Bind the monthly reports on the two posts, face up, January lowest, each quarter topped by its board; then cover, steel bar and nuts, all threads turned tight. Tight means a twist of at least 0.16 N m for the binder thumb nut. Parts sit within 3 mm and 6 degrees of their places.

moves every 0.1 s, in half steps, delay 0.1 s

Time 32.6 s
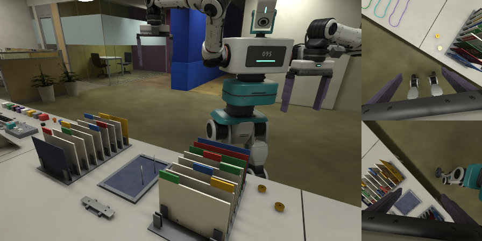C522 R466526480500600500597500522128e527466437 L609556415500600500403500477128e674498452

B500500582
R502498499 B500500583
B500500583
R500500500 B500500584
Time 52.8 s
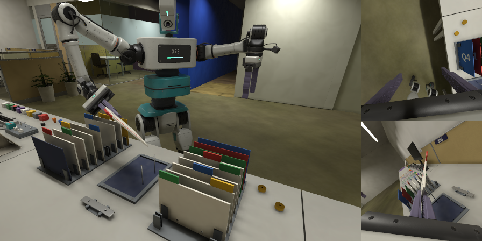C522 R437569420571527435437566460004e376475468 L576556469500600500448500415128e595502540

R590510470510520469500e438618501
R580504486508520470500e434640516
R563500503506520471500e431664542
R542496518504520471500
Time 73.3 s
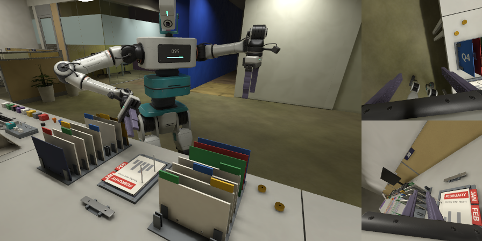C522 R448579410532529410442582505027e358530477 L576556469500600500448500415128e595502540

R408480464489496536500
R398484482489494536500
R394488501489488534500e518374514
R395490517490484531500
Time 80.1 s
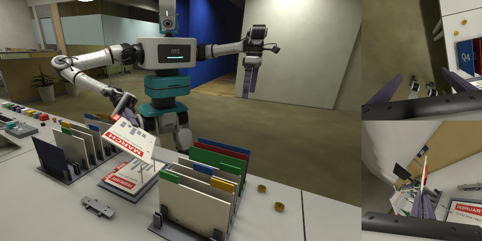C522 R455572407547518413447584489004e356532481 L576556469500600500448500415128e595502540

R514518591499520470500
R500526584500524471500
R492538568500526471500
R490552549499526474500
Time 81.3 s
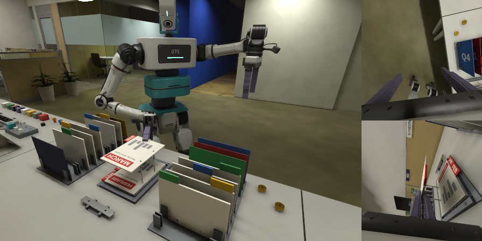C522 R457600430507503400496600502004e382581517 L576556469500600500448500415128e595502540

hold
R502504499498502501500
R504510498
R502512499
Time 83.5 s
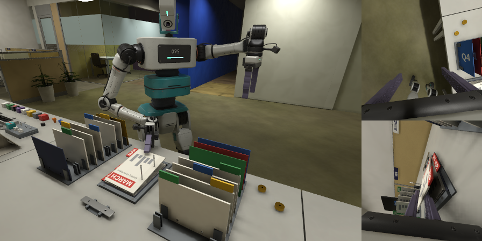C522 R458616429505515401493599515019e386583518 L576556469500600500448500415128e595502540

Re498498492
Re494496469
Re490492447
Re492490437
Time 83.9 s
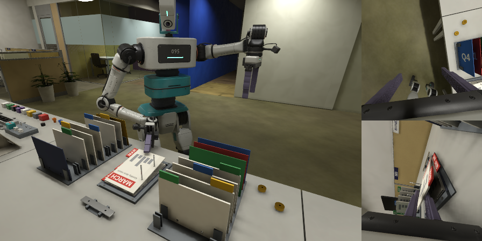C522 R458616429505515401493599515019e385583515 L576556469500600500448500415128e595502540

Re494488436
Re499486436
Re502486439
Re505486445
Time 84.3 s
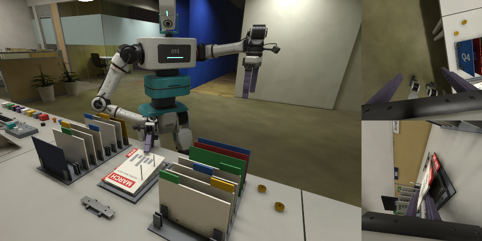C522 R458616429505515401493599514019e384580501 L576556469500600500448500415128e595502540

R499498512
R495494531
R493492545
R493492545500500500508
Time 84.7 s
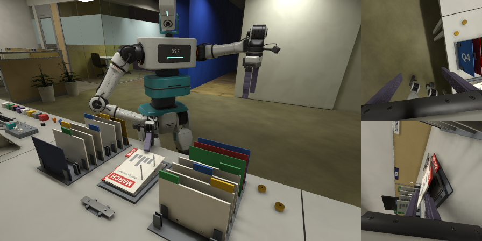C522 R457615434505515401493599515019e384578495 L576556469500600500448500415128e595502540

R492470521499494507500
R490438487497482517500
R490414478495474522500
R495404494495474522500
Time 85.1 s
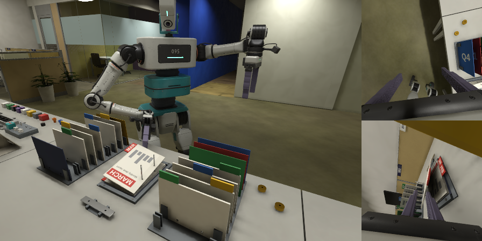C522 R455606436513515402484598513027e378574495 L576556469500600500448500415128e595502540

R509404500493472523500
R521412497491472524500
R532426483489472523500
R544442470488470521500
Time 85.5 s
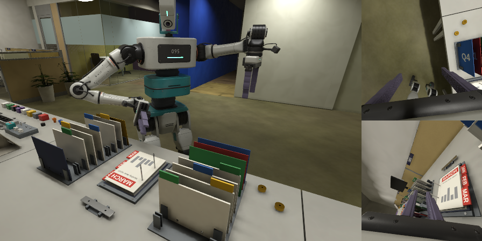C522 R458587435531515406465593503027e366558487 L576556469500600500448500415128e595502540

R552456460490470520500
R556464455490470520500e500456458
R560472454488470521500
R560480454489472523500
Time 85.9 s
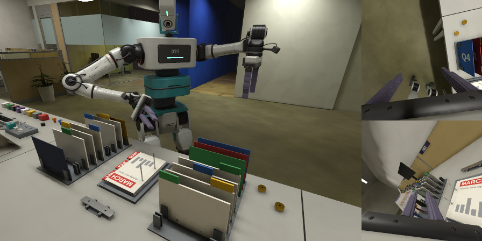C522 R469577426549514414451586486027e364548478 L576556469500600500448500415128e595502540

R557488457491472522500
R557494462491472522500
R554498470489472523500
R553500477490472525500
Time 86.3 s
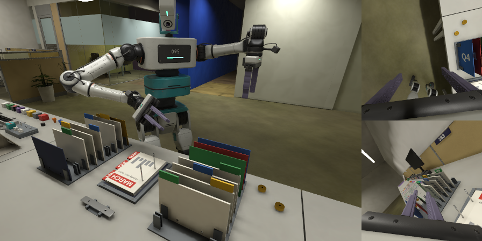C522 R482575417563516424442575468027e366544472 L576556469500600500448500415128e595502540

R549504481490472525500
R544506486490472525500
R540510492488474526500
R539512497488476526500
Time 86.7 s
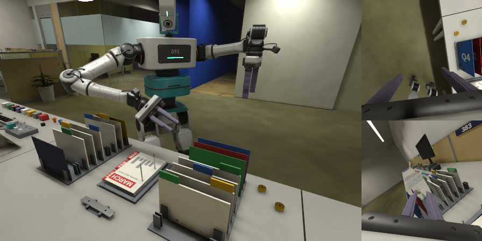C522 R492576413574524437438560450027e370542467 L576556469500600500448500415128e595502540

R534514502488476526500
R529514504488476526500
R523518507486476527500
R520522508484478527500
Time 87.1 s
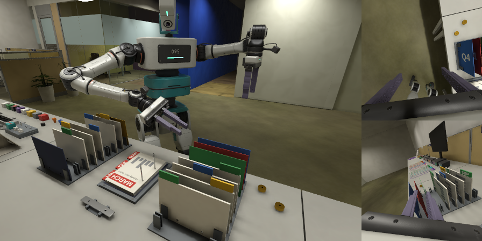C522 R500579414579533448439542433027e374539461 L576556469500600500448500415128e595502540

R518526509484478527500
R517530507485478529500
R514534502485480529500
R514540496482482528500
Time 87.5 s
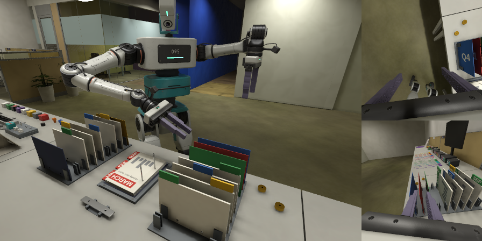C522 R503584416579544457444521420027e378534456 L576556469500600500448500415128e595502540

R518550491482484526500
R523556487484486523500
R520542491490490516500
hold
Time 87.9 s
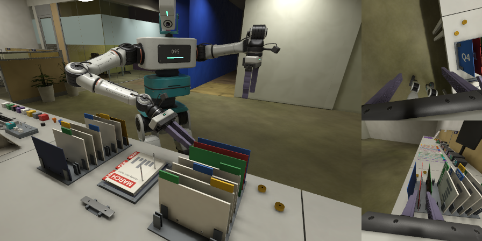C522 R508595414575553460452501412027e387532450 L576556469500600500448500415128e595502540

R500502500
hold
hold
R511518495
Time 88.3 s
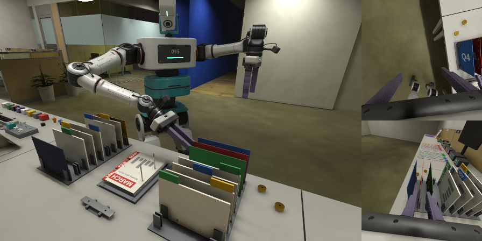C522 R508596413575553460453500412027e389532449 L576556469500600500448500415128e595502540

R522534490
R525542488
R523540489
R514524493
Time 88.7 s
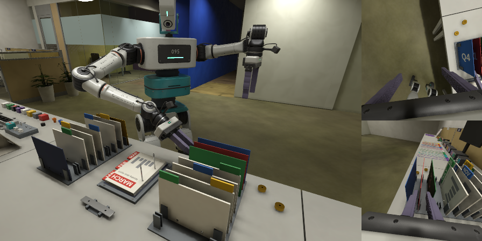C522 R512604411575553460453500412027e393536449 L576556469500600500448500415128e595502540

hold
hold
R498500501500500500473
hold
hold
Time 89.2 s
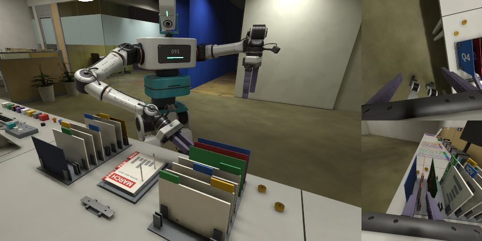C522 R514605411575553460453500412027e395539448 L576556469500600500448500415128e595502540

hold
R500494500
R500462500
R502424499499500498500
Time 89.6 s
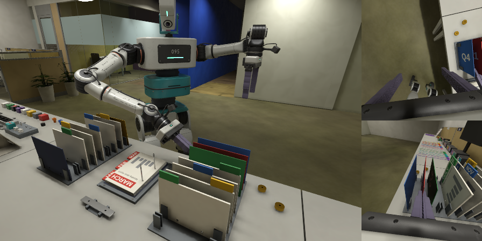C522 R514605411575553460453500412001e395539448 L576556469500600500448500415128e595502540

R505406497497500493500
R507408497493500486500
R506418493495502480500
R500428491501506475500
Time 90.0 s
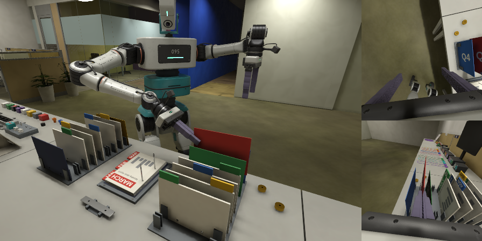C522 R514587410577548459453500412001e392530447 L576556469500600500448500415128e595502540

R494438492507508468500
R488448493511510466500
R480458492511512468500
R476464496513514467500
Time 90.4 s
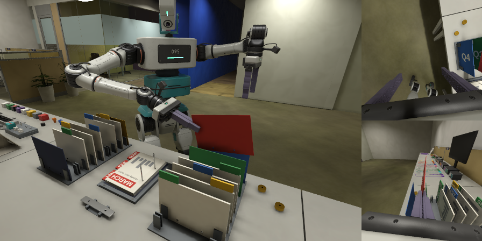C522 R513573409583533455449514415001e385534452 L576556469500600500448500415128e595502540

R468470498514518469500
R463476502514518469500
R458482509515520471500
R454486515516522473500
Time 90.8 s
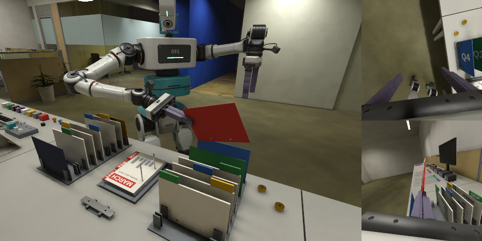C522 R507567408583518448445536424001e378544460 L576556469500600500448500415128e595502540

R452490521516522473500
R448496527513522472500
R444502536514524473500e472524553
R442506541514524473500e471516551
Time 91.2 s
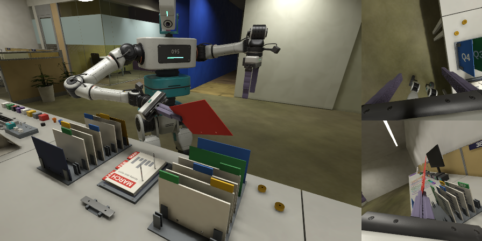C522 R496564413577509436443555439001e371551471 L576556469500600500448500415128e595502540

R440508546514524473500
R438514552514524473500
R435518553514524473500
R433522554512524474500
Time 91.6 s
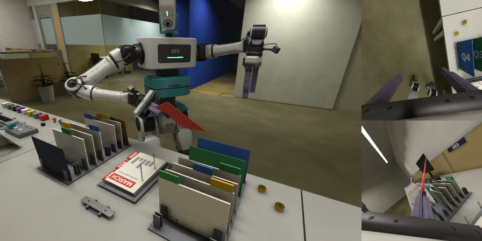C522 R482566423565502424446572456001e365553483 L576556469500600500448500415128e595502540

R434528551512526474500
R435534549512528474500
R436540542510528475500
R440544533509526476500e503526552
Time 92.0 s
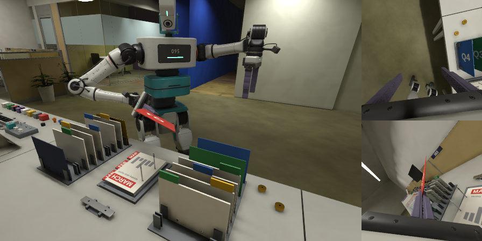C522 R467571433549499413455585473001e361557496 L576556469500600500448500415128e595502540

R450546520509526476500e513532547
R461548505506528475500e526544545
R474548492505528473500
R488552484507526472500
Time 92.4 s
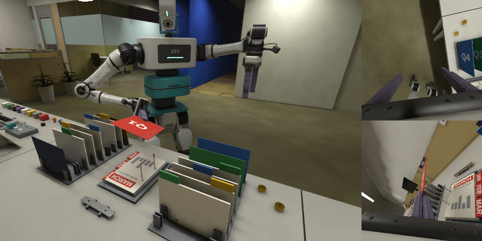C522 R456581438530497405468594487001e363564507 L576556469500600500448500415128e595502540

R501556475509524473500
R510558471510520475500
R513558472511514477500
R513554476511510481500
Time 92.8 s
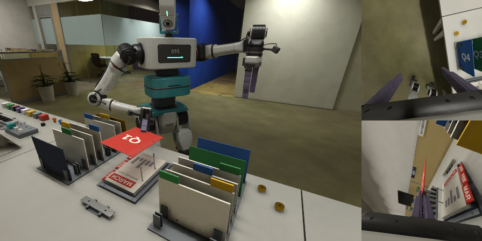C522 R455592433511498401486599496001e376577514 L576556469500600500448500415128e595502540

R509532487508506489500
R503510496503502496500
R500502500
hold
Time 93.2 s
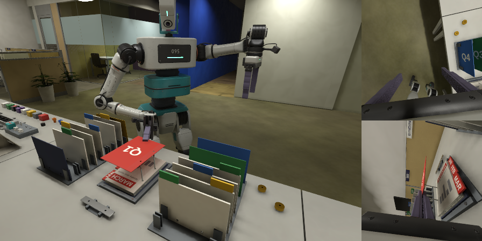C522 R457600430506503400495600502001e382581514 L576556469500600500448500415128e595502540

hold
hold
R498508501500498500500
R498516501
R498516501500498500500
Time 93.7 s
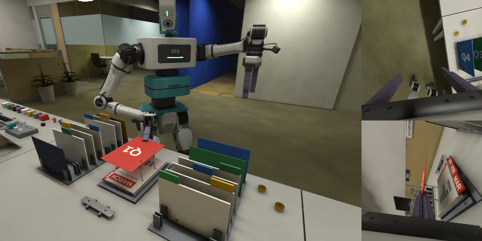C522 R457601430507503400495600502001e382581514 L576556469500600500448500415128e595502540

R500514500
R500516500
R500518500
R500520500
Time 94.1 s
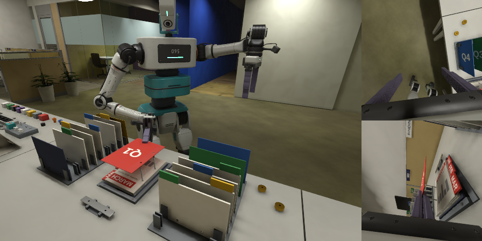C522 R457602430508500400496600500001e382581514 L576556469500600500448500415128e595502540

R500522500
hold
hold
hold
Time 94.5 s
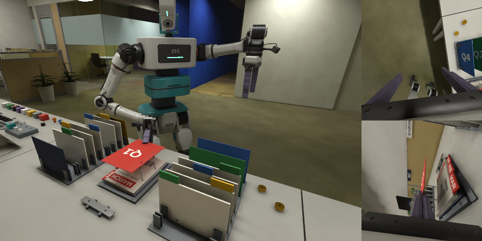C522 R457603430508498400497600498001e383581514 L576556469500600500448500415128e595502540

R498506501
R498494501
R500494500
hold
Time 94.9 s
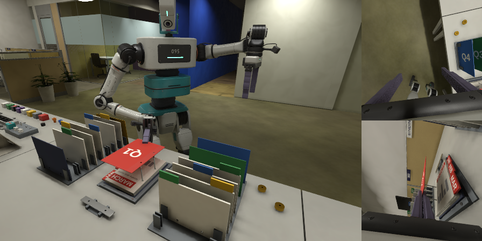C522 R457602430508500400497600500001e382581514 L576556469500600500448500415128e595502540

hold
hold
hold
R501504502
R502508504504502503500
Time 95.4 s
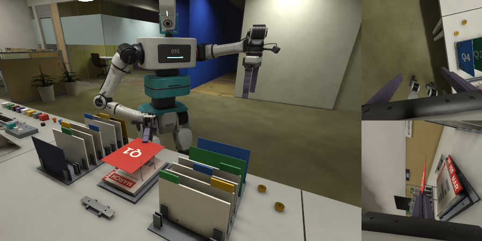C522 R457602430508502400496600501001e382580514 L576556469500600500448500415128e595502540

R502512504
R502516504
R502518504
R501522502
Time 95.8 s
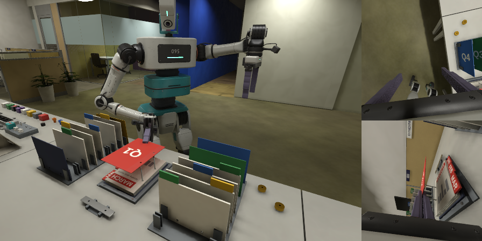C522 R457602430506500400496600500001e383581515 L576556469500600500448500415128e595502540

R501524502
R499524503
hold
R499522503
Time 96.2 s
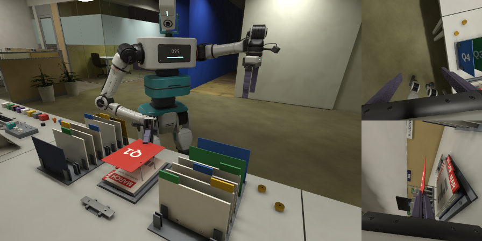C522 R457603430506498400497600498001e384582515 L576556469500600500448500415128e595502540

hold
hold
R502508504
R502496504
